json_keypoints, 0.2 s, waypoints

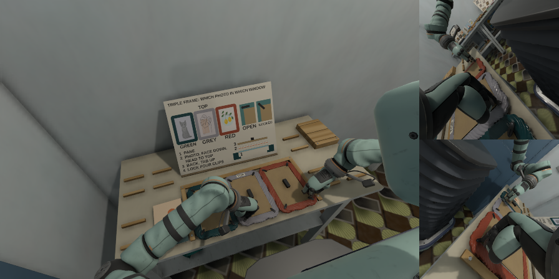R 315 -184 30, 0 0 -100, 0 100 0, 0, tips 18 37 68, 15 40 104, 5 36 63. L 315 51 28, 0 0 -100, 0 100 0, 0, tips 18 -38 67, 15 -40 105, 5 -37 63. Base. Camera 82 198 659, 69 -14 -71, -27 -96 -7
{"right": {"points": [315.1, -184.8, 149.5, 314.7, -194.3, 29.5, 314.8, -174.3, 29.5], "thumb": [17.8, 37.0, 67.6], "index": [14.8, 39.7, 104.5], "middle": [4.8, 36.3, 62.7]}, "left": {"points": [314.9, 51.6, 147.6, 315.0, 61.5, 27.6, 314.9, 41.5, 27.6], "thumb": [18.0, -37.5, 67.3], "index": [14.6, -40.5, 104.7], "middle": [4.9, -36.5, 62.9]}, "base": [0.0, 0.0, 0.000]}

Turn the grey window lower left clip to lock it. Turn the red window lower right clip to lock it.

{"right": {"points": [316.2, -188.4, 146.1, 317.0, -197.4, 26.0, 317.1, -177.4, 26.2], "thumb": [17.4, 37.5, 67.6], "index": [13.8, 41.6, 105.4], "middle": [4.8, 36.3, 62.6]}, "left": {"points": [315.7, 53.1, 145.5, 317.4, 63.6, 25.5, 317.4, 43.6, 25.4], "thumb": [18.6, -37.9, 66.8], "index": [14.6, -40.0, 104.9], "middle": [5.5, -36.1, 63.0]}, "base": [0.5, 0.7, -0.001]}
